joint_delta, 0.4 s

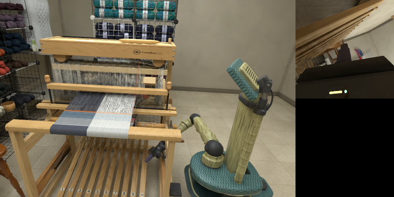R joints 87 87 59 121 60 1 28, 505 -133 277, 71 54 -46, -50 84 21, 0. Torso joints 124. Camera 489 1017 1314, 2 -92 -40, -100 -4 4

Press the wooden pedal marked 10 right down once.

R543579570501391346441501
